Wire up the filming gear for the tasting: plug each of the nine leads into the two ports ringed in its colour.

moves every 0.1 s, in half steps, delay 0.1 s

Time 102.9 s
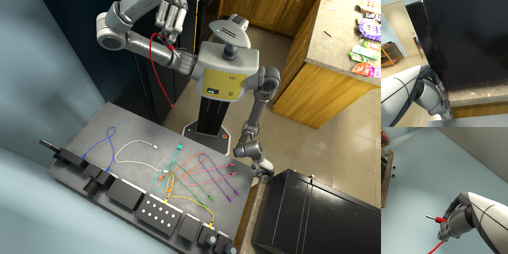C562 R488579349472572437543450425000t518543622i519565622m507549567r489547560e430617412 L614768309494593463402501518010t517468622i518430624m507453580r489457571e615778395

Rt502521488i505474487m500501497 B500501498
Rt501517491i504479491m500501499 B501506488
Rt501518491i504482491m500500501r500500501 B502515472
Rt501519491m500499502 Li500500499 B504524456
Rt501519491 Li500502499 B505530444
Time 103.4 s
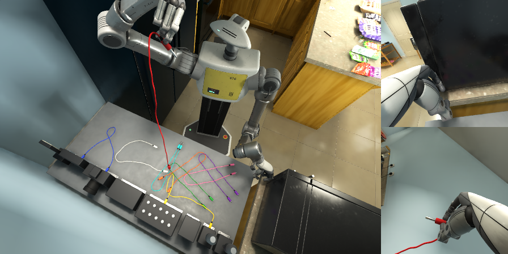C562 R485580352468572438538450422000t518540622i519563624m507550566r489547559e433617420 L610768305492593464403500523011t517468622i517428625m507453580r489457571e616778389

Rt501519491 Li500503499 B506532440
Rt501519491 Li500502500 B505531442
Rt501519491 B504526451
Rt501519491r500499501 Li500501500 B503518465
Rt501519491m500500501 B502508483
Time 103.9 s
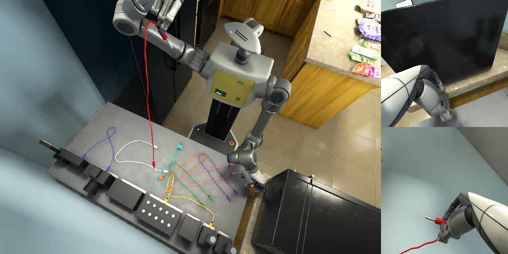C562 R484579361457572445522450416000t518540622i519563623m507549567r489547559e442617437 L596768292484593466409500542010t517468622i518430624m507453580r489457571e617777375

Rt501519491
Rt501519491
Rt501519491
R505498503t501519491
Rt501519491
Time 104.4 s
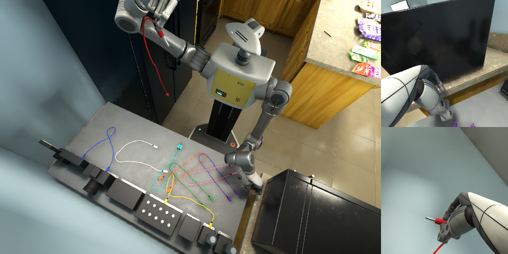C562 R481580364455572447520450416000t518540622i519563623m507549568r489546560e443617440 L592768290484593467410500544010t517468622i518430624m507453580r489457571e616778373

Rt501519491
Rt501519491
Rt501519491
Rt501519491
Rt501519491
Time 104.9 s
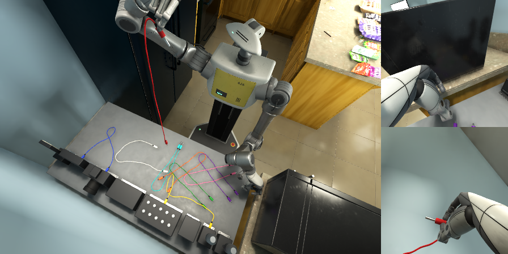C562 R482580363455572447520450416000t518540622i519563623m507549568r489546560e443617440 L593768290483593467410500544010t517468622i518430624m507453580r489457571e616778373

R495522495499500496500t501519491
R482560480497500487500t500519491
R459592470495504478500t500519491
R437612470494508472500t501521490i504480489
R431622470495510466500t501525487i505476486e453580565
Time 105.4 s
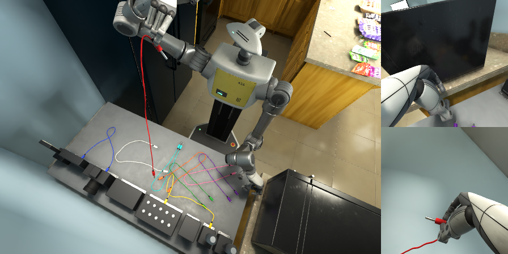C562 R477592359461574446514446417000t518540622i519563623m507549568r489546560e437625444 L593768290483593467410500544010t517468622i518430624m507453580r489457571e616778373

R434622467494512464500t501521490i504480489m500500499e465572566
R449622454494516462500t501525487i505477486e474560543
R467622437497518460500t501524487r500501499
R489616420497518460500t500519491i503482491
R510610408495520460500t500519491
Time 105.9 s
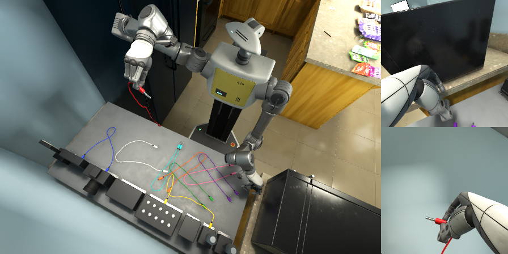C562 R461626347481581445483442420000t518540622i519562623m507549567r489547560e428644457 L593767290483593466410500544010t517468622i518430624m507453580r489457571e617777373

R534602403494522462500t501521490i503480489
R556590406494524462500t501526487i499478486m500500501r500499501e497542374
R571588411492526461500t502529484i500475483e510544363
R577592419494526462500t503533481i505471480e521552361
R573602428497528460500t504536478i506468476e529562369
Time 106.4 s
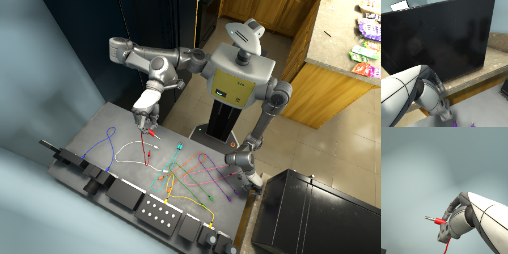C562 R473657318502581441443453433000t518540622i520562623m507549568r489546560e427658421 L593768290484593467410500544010t517468622i518430624m507453580r489457571e617777373

R567612437499530457500t505539474i507466472e535574381
R558620449501532457500t505539474e535582399
R551630462504532456500t505538474e539588417
R546636479506534456500t505537475e535594436 Le498500498
R540638495508534457500t504536476e536600451
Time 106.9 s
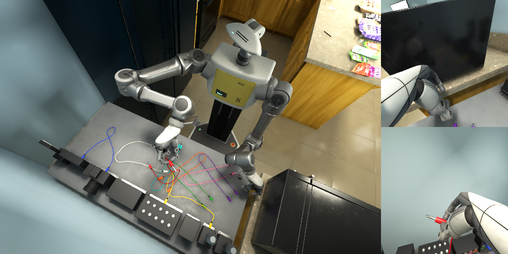C562 R490691303517577439412484455000t518542622i519564623m507549568r489546560e436681395 L593768290483593467410500544010t517468622i518430624m507453580r489457571e616778373

R537638508509534459500t504536476e532606468
R537640518511536461500t504534478i508465475e534606477
R537642518512536464500t503529482i506468480m500500498r500501499e538608484
R536642514512536466500t502525485i505472484e541608493
R531640501511536468500t501520489i504477489e546600494
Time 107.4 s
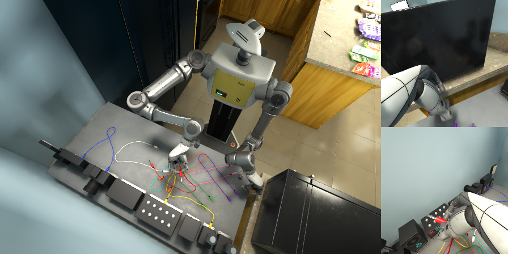C562 R499726305525575438403519483000t518542622i519564623m507549567r489546560e443705390 L593768290483593467410500544010t517468622i518430624m507453580r489457571e616778373

R528640486512534472500t500517491i503481491
R523638470512532476500t501520490i503480490m500500501e570604497
R518636457511532478500t502524487i504476486e584608500
R509632449510532482500t503528484i504473483r500500501e590594500
R500626443507528485500t503532480i505470479m500500501e595580499
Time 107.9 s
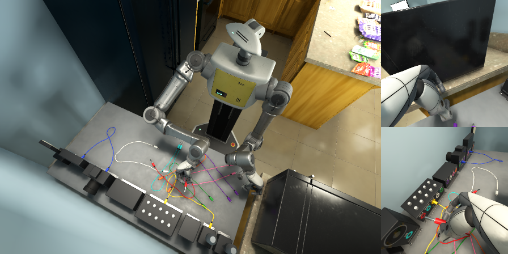C562 R506769297524575439413545521000t518540622i519562623m507549567r489547559e466738388 L593768290483593467410500544010t517468622i518430624m507453580r489457571e616778373

R490608443502524490500t504535477i507468476e598572499
R483588447499520496500t505539474i508466473e583548494
R481568455498514500500t505538474e554516485
R480548463t505538475e531496480
R485528474498502502500t505537474i508465472e516492485
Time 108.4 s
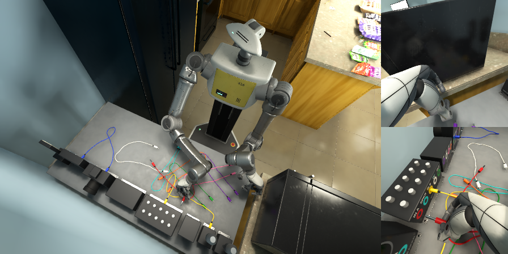C562 R503795283518576437422550538000t518542622i519563623m507549568r489547560e484748386 L593768290483593467410500544010t517468622i518430624m507453580r489457571e616778373

R490506490t504537475
Rt504537475
R498494502t504533480i507466476m500500499r500500499
Rt503528484i506470481m500501498r500501498
Rt502523487i505474485m500501497
